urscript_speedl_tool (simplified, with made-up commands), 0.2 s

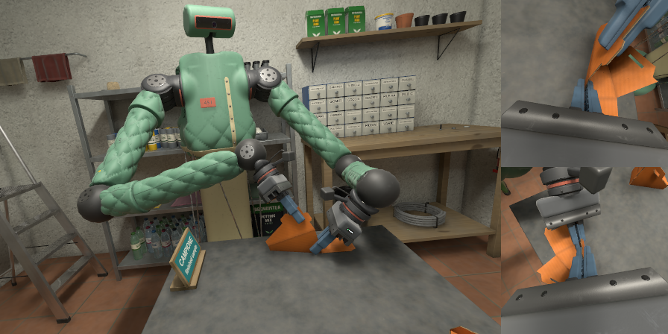R 97 279 575, 53 75 -41, -37 -23 -90, 1. L 131 357 560, -66 74 14, 18 -3 98, 4. Camera 1134, -2 23 97, 100 10 0

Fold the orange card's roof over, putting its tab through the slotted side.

right: speedl(in_tool([-0.009, -0.064, -0.026, -0.30, 0.20, -0.42]), a=5)
right: rq_move(223)
left: speedl(in_tool([0.000, 0.028, -0.001, -0.02, 0.01, -0.05]), a=5)
left: rq_move(255)
